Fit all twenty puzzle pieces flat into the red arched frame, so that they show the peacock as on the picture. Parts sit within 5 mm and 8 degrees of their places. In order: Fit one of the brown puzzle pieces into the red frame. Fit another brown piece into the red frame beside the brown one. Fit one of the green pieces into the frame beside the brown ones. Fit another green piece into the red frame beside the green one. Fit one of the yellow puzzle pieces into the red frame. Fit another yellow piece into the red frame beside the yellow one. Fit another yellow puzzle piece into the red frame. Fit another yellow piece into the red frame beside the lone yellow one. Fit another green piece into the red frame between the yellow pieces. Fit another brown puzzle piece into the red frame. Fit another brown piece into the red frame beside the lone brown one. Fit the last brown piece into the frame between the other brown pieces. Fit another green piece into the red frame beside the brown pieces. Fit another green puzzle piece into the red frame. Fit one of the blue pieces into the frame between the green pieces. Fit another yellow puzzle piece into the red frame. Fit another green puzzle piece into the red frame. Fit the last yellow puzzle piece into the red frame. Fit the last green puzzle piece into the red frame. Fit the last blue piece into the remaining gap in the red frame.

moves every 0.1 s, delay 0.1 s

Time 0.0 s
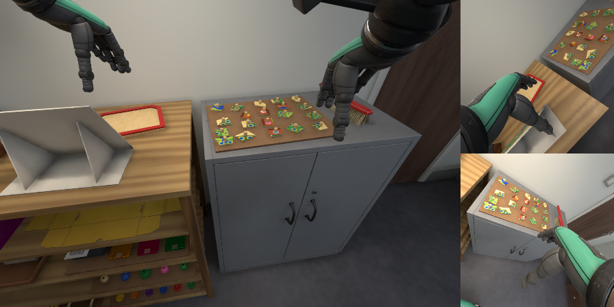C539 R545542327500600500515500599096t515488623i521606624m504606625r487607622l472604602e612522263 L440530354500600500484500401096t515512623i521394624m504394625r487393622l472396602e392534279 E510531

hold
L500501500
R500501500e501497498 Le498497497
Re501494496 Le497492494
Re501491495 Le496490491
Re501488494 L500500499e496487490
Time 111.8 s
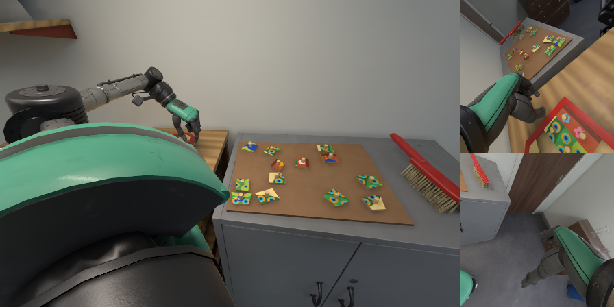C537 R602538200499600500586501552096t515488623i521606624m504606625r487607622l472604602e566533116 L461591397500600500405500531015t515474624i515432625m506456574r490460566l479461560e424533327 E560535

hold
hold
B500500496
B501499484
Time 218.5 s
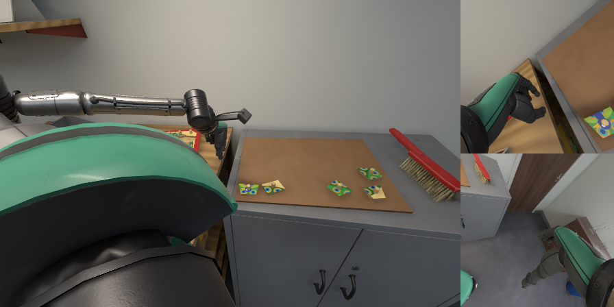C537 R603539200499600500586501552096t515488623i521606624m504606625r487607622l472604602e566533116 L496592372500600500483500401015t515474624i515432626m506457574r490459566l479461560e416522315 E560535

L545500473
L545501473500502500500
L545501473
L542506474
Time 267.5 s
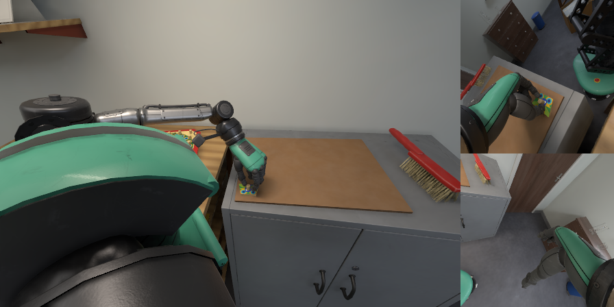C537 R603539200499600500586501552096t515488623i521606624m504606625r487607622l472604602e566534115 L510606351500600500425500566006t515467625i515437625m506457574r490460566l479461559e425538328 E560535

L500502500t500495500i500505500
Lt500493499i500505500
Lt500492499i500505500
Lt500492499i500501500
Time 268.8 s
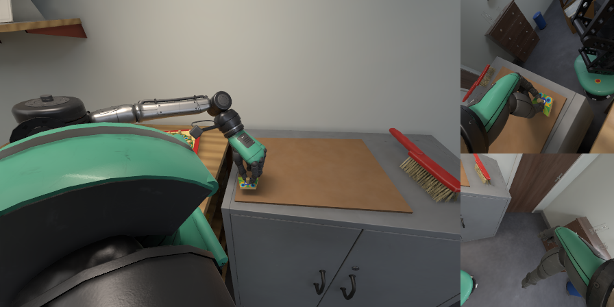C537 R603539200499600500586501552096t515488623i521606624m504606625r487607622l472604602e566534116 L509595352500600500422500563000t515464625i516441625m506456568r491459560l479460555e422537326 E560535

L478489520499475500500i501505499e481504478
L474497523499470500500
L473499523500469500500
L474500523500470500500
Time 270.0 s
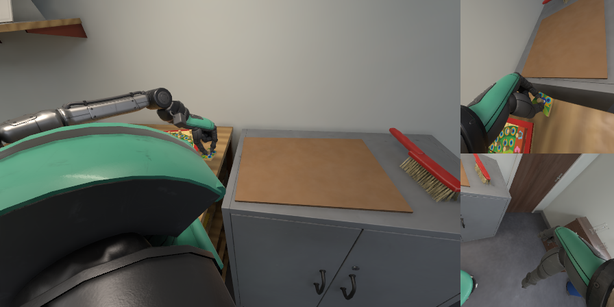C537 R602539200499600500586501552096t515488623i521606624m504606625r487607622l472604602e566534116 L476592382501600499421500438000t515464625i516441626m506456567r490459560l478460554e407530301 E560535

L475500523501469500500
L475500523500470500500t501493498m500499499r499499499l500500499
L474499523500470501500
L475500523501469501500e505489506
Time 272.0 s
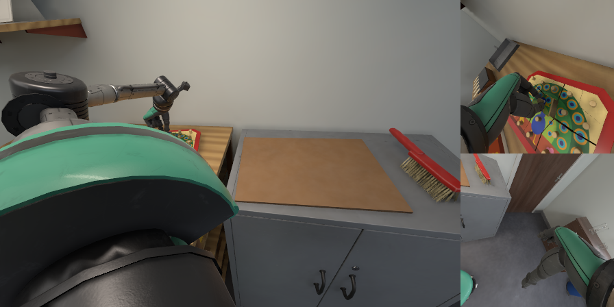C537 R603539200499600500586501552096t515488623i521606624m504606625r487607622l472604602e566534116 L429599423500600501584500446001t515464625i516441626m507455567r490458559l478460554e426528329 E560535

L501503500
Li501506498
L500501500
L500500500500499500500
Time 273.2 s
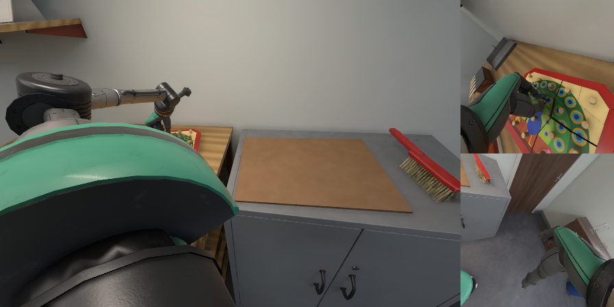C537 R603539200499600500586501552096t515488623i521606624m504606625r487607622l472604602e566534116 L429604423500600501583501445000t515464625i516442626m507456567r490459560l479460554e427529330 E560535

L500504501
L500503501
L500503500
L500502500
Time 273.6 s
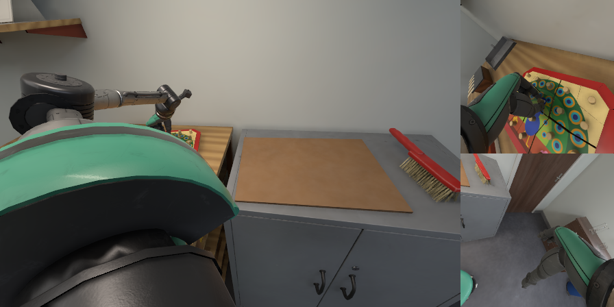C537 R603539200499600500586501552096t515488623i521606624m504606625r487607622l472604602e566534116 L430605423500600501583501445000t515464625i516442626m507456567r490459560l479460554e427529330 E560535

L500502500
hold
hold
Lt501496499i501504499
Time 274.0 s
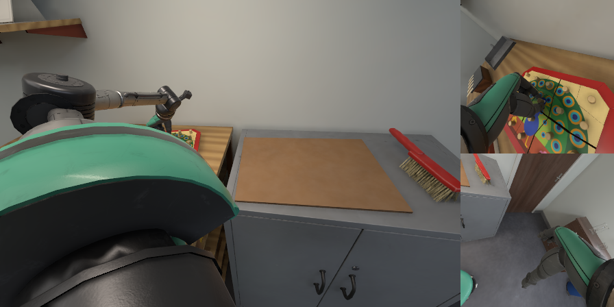C537 R603539200499600500586501552096t515488623i521606624m504606625r487607622l472604602e566534116 L430606423500600501583501445000t515464625i516441626m507456567r490459560l479460554e427530330 E560535

L500499500t500499500i500501500
Lt500501500i500499500
L500498500t500501500i500499500
L500496500t500502500i500498500
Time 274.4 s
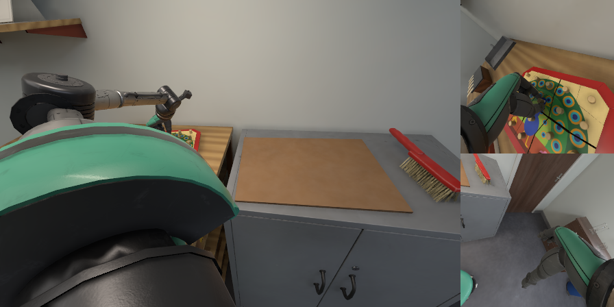C537 R603539200499600500586501552096t515488623i521606624m504606625r487607622l472604602e566534115 L430605423500600501583501445003t515466625i516440626m507456568r490459560l479460554e427530330 E560535

L499490500t500503500i499497500
L498477499t500507500i499495500m500500501r500500501l500500501
L495464497t500510499i499490499m500500502r500500502l500501502
L485459493499500500500t500513499i500486500m500499503r500500503l500501503
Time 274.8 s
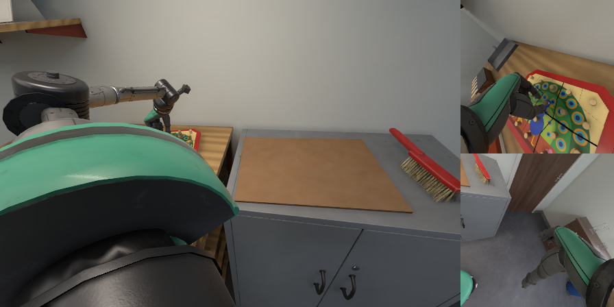C537 R603539200499600500586501552096t515488623i521606624m504606625r487607622l472604602e566534115 L428596423500600501583501445012t515472625i515435626m507456569r490459561l478460555e425527328 E560535

L476458490t500515499i500484500m500499503l501501503e485492483
L471459488i500490500m500500502r500500502
L469463487m500501503r500500502l500500502
L473470488m500501503
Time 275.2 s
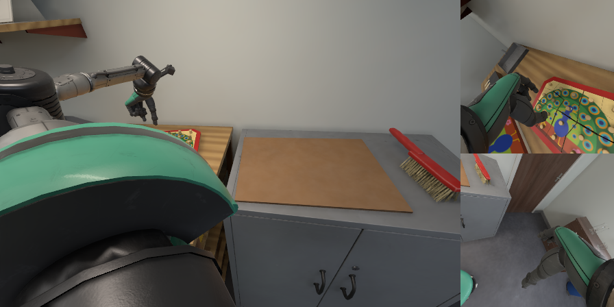C537 R602539200499600500586501552096t515488623i521606624m504606625r487607622l472604602e566534116 L417578418500600500583500445034t515486624i515420625m507456572r490459564l479461559e418523320 E560535

L480477491r500500502l500500501
L487484494499500500500r500501501
L491490496r500501501
L494494498
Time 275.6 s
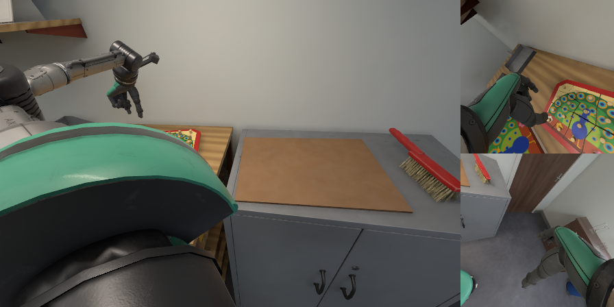C537 R602539200499600500586501552096t515488623i521606624m504606625r487607622l472604602e566534116 L410571415500600500583500445034t515487624i515420625m507457574r490460566l478461559e416521316 E560535

L496496499
hold
L500499500
L500499500
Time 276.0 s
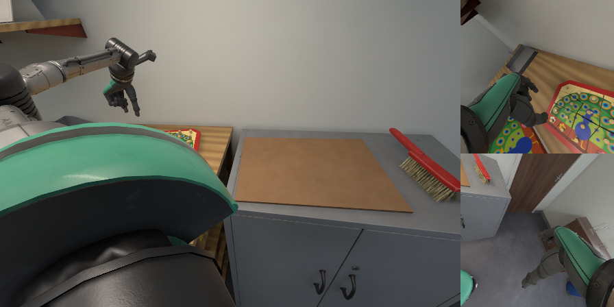C537 R602539200499600500586501552096t515488623i521606624m504606625r487607622l472604602e566534116 L409570415500600500583500445034t515487624i515420625m507457574r490460566l478461559e416521315 E560535

hold
hold
hold
hold
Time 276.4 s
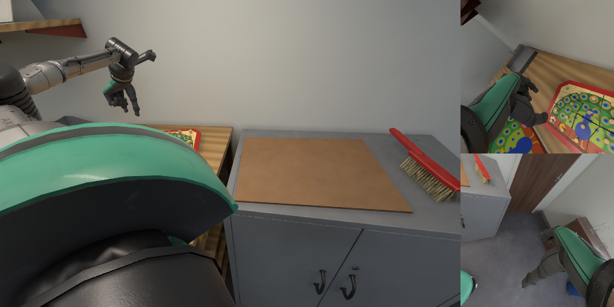C537 R602539200499600500586501552096t515488623i521606624m504606625r487607622l472604602e566533116 L409570415500600500583500445034t515487624i515420625m507457574r490460566l478461559e416521315 E560535

hold
hold
hold
hold
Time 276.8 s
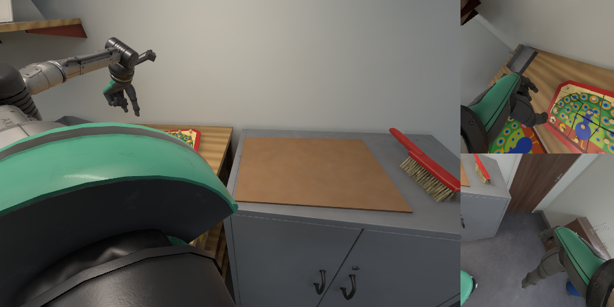C537 R602539200499600500586501552096t515488623i521606624m504606625r487607622l472604602e566534116 L409570415500600500583500445034t515487624i515420625m507457574r490460566l478461559e416521315 E560535

done
